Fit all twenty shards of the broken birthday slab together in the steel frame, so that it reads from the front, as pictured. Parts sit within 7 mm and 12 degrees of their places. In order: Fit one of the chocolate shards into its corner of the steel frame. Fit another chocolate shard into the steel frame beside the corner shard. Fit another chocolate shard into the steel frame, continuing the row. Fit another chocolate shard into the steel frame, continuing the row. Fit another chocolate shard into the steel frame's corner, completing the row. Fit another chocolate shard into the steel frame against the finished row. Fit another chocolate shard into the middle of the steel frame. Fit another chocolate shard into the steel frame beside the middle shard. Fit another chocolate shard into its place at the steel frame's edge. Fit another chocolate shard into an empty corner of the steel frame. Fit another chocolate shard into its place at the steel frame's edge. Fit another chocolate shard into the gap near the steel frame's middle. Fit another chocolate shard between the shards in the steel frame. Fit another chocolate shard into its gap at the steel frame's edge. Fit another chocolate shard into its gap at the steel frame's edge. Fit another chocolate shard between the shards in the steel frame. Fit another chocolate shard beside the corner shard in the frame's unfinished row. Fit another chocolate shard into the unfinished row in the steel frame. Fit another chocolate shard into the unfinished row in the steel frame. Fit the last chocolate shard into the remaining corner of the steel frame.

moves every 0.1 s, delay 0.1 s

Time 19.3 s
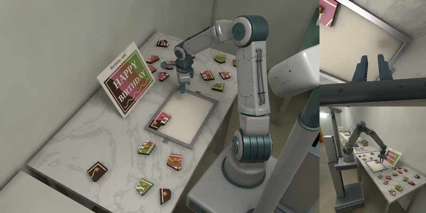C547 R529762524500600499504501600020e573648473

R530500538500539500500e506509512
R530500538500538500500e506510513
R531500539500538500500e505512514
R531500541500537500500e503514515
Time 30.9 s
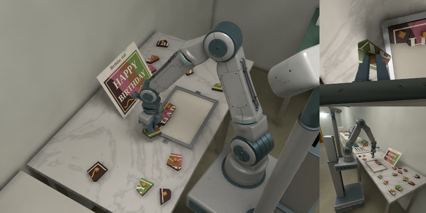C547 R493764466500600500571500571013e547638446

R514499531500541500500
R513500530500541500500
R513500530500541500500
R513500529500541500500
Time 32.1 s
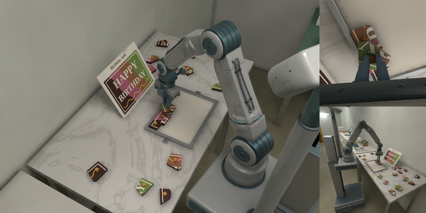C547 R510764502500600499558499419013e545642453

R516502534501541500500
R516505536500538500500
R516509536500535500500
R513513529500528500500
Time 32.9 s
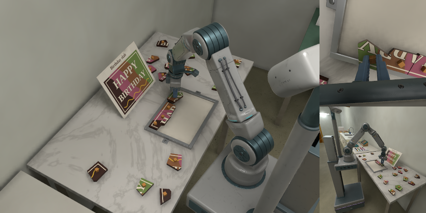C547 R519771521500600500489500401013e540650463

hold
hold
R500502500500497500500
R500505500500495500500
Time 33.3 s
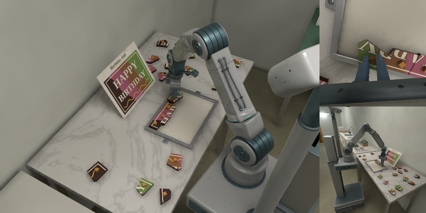C547 R519771521500600500490500400013e540650463

R501508500500496500500
R500509500
R499508500
R499507500
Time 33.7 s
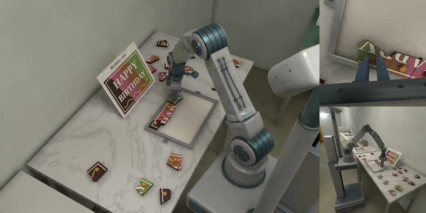C547 R519774521500600500494500400013e539652465

hold
hold
hold
R499500500500500500507
hold
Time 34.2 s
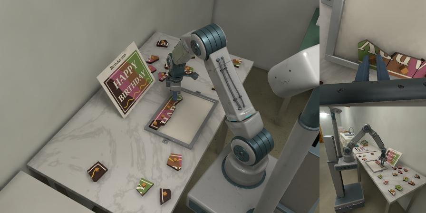C547 R518775521500600500494500400018e539652465

hold
hold
R501496500
R501487500e507493496
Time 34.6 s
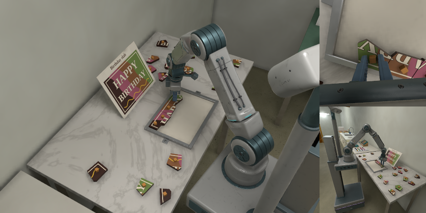C547 R518775521500600500494500400020e539652465

R509479503500501500500
R521474509500503500500
R537477516500506500500
R550484522500508500500
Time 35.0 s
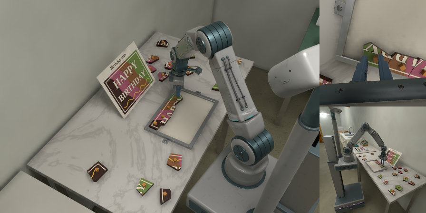C547 R526766524500600500490500401020e545647463

R558493524499509500500
R560498526500510500500
R560500526500510500500
R560500525500510500500
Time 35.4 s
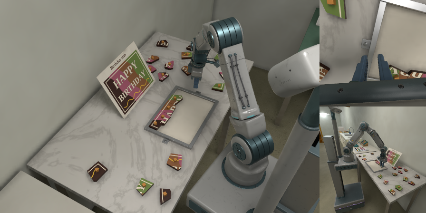C547 R553764535500600499475499403020e554647468

R558502523500509500500
R552504522500507500500
R541506517500505499500
R528508512500503499500
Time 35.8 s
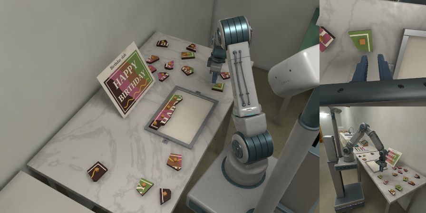C547 R571766542500600499466499406020e562651475

R515508507500502500500e509506508
Re507502504
hold
hold
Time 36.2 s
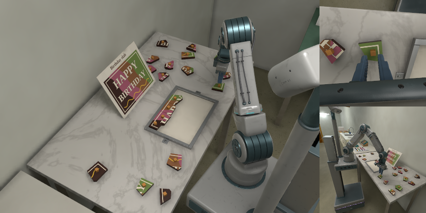C547 R575768544500600499465499406020e564652478

hold
R500509500
R500517499
R500523499
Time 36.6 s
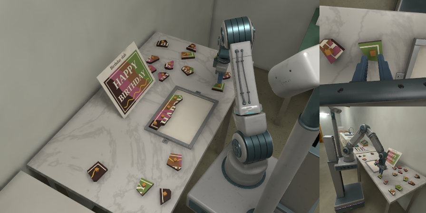C547 R575771544500600499465499406020e564654479

R500521500501500500500
R500514499
hold
hold
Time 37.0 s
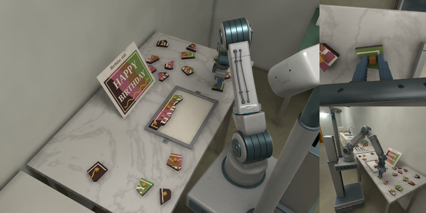C547 R575777543500600500465500406020e564656482

hold
hold
R500500500500500500492
hold
hold
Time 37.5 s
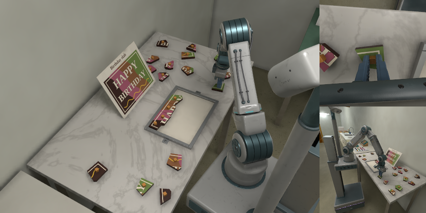C547 R575777543500600500465500406013e564656482

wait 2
R500499501
R500494500500499500500
R500487500500498500500
R496480498500490500500
R489476497500478500500
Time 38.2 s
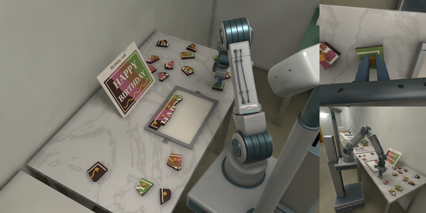C547 R574772543500600500470500405013e564654479

R481478496500468500500
R476483495500462500500
R474490494499459500500
R474493494500458500500
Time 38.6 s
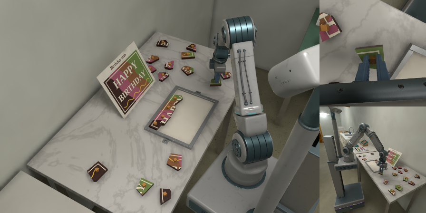C547 R567765542500600500512500401013e565650475

R475496495500458500500
R476497495500458500500
R477499495499458500500
R478499495499458500500e506500501
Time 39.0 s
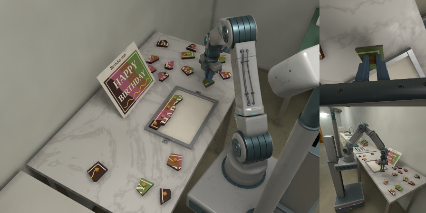C547 R557764540500600499566499425013e565649473

R478500495500458501500
R478500495500458501500
R477500495500458500500
R477500495500459500500
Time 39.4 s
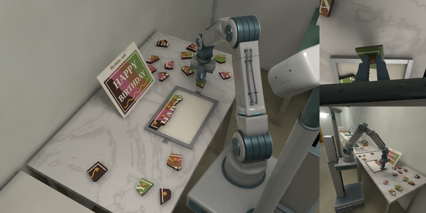C547 R548764538500600499597500475013e567649474

R477500495500459500500
R477501494500458500500
R474502494500458500500
R473503494500458501500
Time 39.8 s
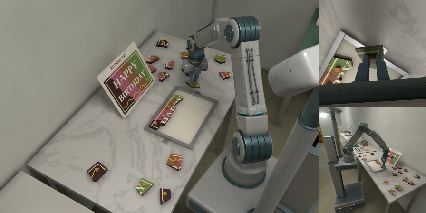C547 R538764536500600499594500533013e567650475

R473505494500460501500
R473509494500463500500e499509510
R477512495500470500500
R486515497500480500500
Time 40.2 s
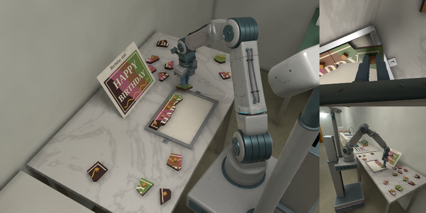C547 R527767534501600499563500577013e566653479

R494512499500489500500
hold
R499501500
hold
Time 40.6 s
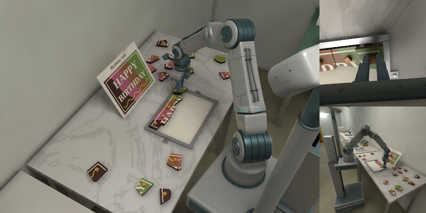C547 R524771533501600499552501586013e566655481

hold
R501503500
R501506500
R501509500
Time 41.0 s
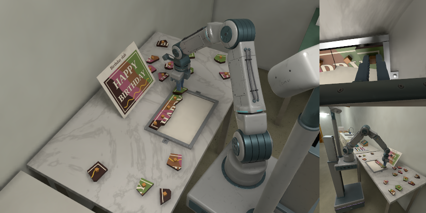C547 R525772533501600499552501585013e565656481

R500510500
R499509500
R499507500
hold
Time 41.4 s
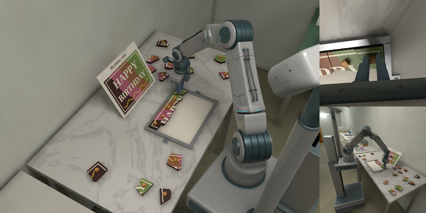C547 R524776533501600499552501585013e565658483

R500501500500499500500
hold
hold
R500501500500500500507
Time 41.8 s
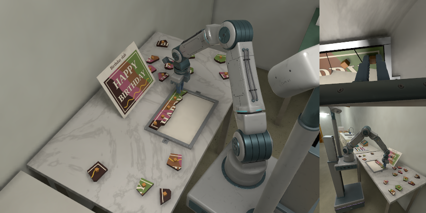C547 R524776533501600499551501586013e565658483

hold
hold
hold
R500498500
R500489501500499500500
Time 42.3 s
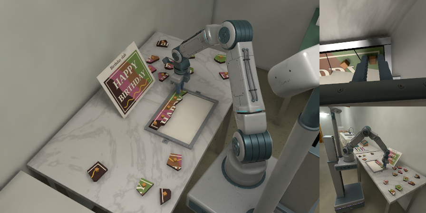C547 R524776533501600499551501586020e565658483

R497479504500496500500
R488473517500487500500
R479474531500477500500
R471483543500468500500
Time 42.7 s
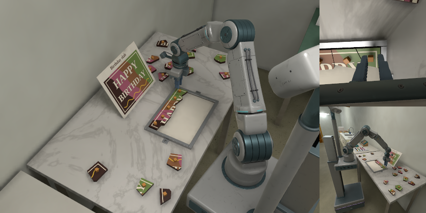C547 R519766542501600499531501595020e565658484

R468492547500464500500
R468500547501465500500
R470504545501469500500
R477508535501478501500
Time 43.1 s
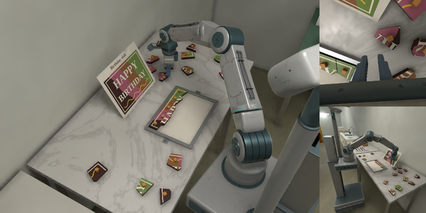C547 R508765559501600499489501599020e559675495

R485510523500487501500
R493507511500494500500
hold
R499500501501500500500
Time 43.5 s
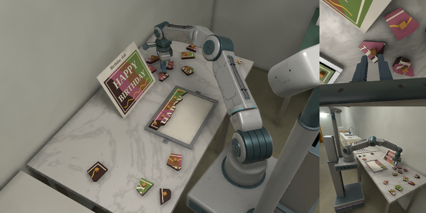C547 R503768565501600499476501597020e554684499

hold
R500500500
R500504500
R499513500
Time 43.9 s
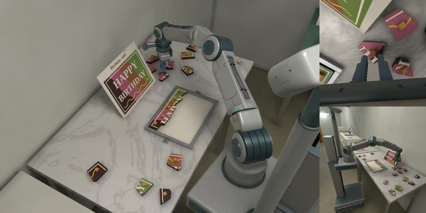C547 R504768565501600499477501597020e554684498

R499520500500499500500
R499523500
R500517501
R501509500
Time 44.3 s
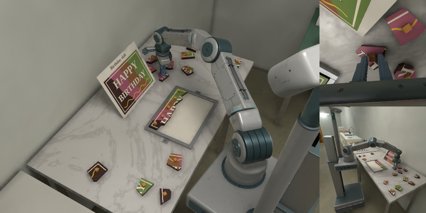C547 R503777565501600499476501597020e554688500

hold
hold
hold
R500500500500500501492
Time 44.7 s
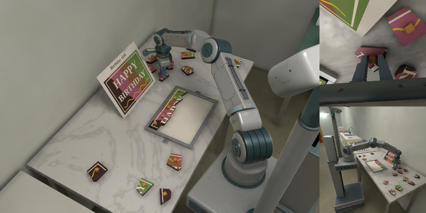C547 R503777565501600499476501597020e554688500

hold
hold
R499500500
hold
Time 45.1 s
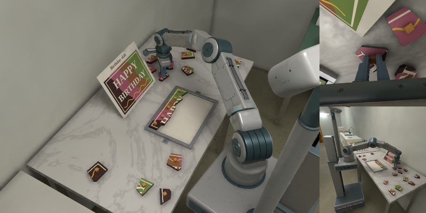C547 R503777565500600500476500597013e554688500

R500499500
R500497500
R501490500500501499500
R501483498500504499500
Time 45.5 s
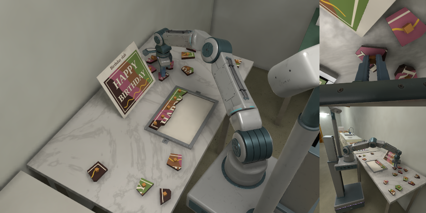C547 R503776565500600499476501597013e554688500

R502476489500513499500
R503473477500523500500e509466486
R504477467500531500500
R505485462500536500500
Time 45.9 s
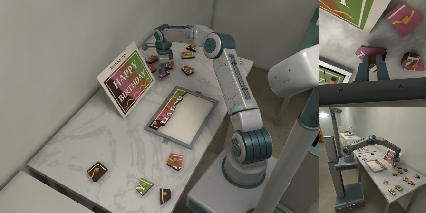C547 R504766557501600500504500600013e556675494

R506493460500539500500
R506496461500540500500
R506498464500540500500
R505499466499540500500
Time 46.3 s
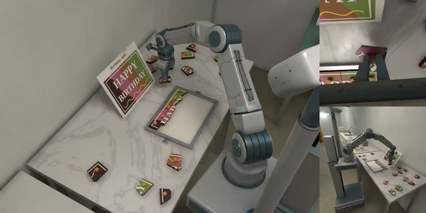C547 R507764542501600500556500583013e556661484

R504500466499540500500
R505499467500541500500
R505499468500541500500
R504499468500540500500
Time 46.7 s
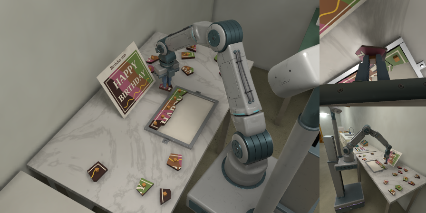C547 R509764528501600500592500539013e553652474

R504500468499540500500
R504500467500540500500
R504500467500540500500e496486477
R504500466500540500500
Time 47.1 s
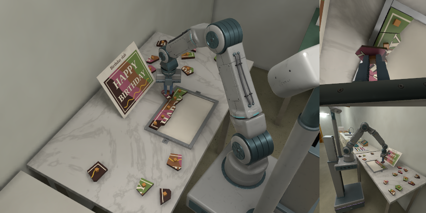C547 R510764515500600500599500484013e550646464

R505500465499540500500
R505501463500540500500
R505502461500539500500
R505503460500538500500
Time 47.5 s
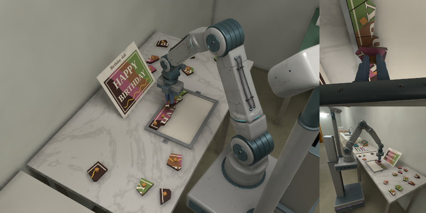C547 R512764500500600500575500434013e548641453

R505506461499535500500
R505510463500531500500
R504515474500522500500
R502516486500513500500
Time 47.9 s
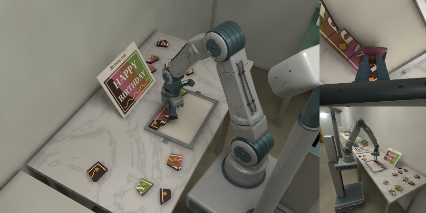C547 R514768486500600500541500409013e546638446

R501511496499506500500
R500504499
hold
hold
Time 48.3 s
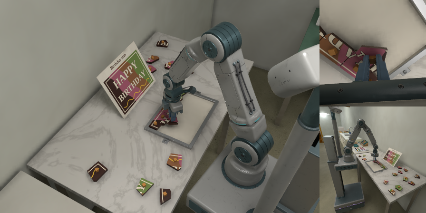C547 R514771485500600499536499407013e545639447

hold
R500503500500498500500
R500506500501496500500
R500509500
R500509500
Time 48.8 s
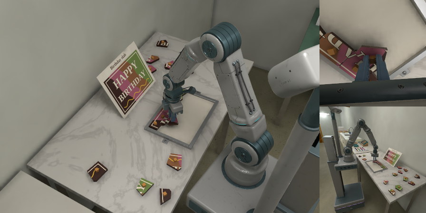C547 R514772485500600500539500408013e544640448

R500509500
R499507500
R499504500
hold
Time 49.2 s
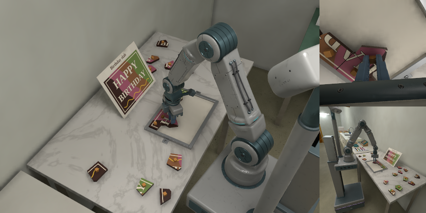C547 R514776485500600500539500408013e542642449

hold
R500500500500500500507
hold
hold
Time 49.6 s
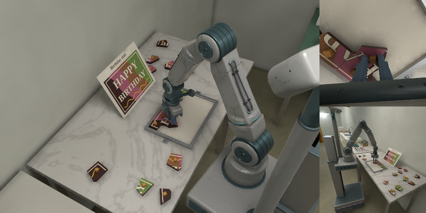C547 R514776485500600500539500408020e542642449

hold
R501495501
R501486501500499500500
R507477508500497500500
R518473521500493500500
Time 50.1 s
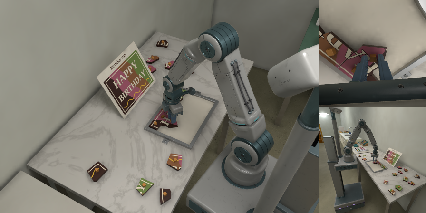C547 R514771486500600500541500409020e545639447

R531478536500489500500
R539486547500486500500
R543494551500483500500e523504526
R545499553500481499500e522507530
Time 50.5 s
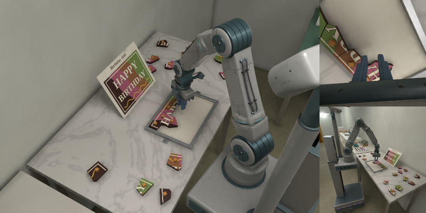C547 R529764502500600500557500418020e555638452

R546500552500480499500
R545501552500479500500
R545500552500478500500
R545500552500477500500
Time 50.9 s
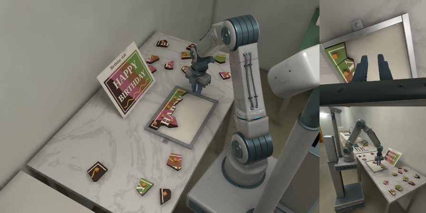C547 R550764526500600499581500441020e564643465

R545500552500477500500
R545500552500478500500
R546500552501480500500
R546500552501481500500
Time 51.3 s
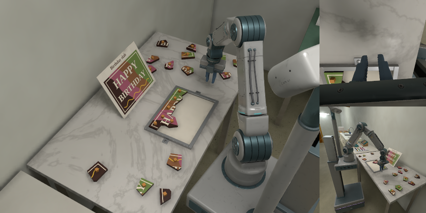C547 R566765544500600499593500464020e574650477

R544501550501483500500e528527529
R541503547500486499500e526529528
R533506538500490500500
R522509526501493500500
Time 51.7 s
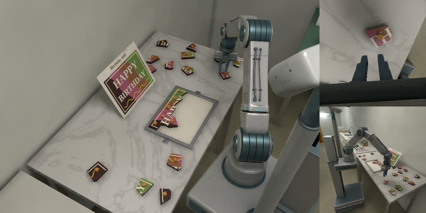C547 R583766563500600499599500484020e585662488

R512508514501496500500
R505504506
hold
hold
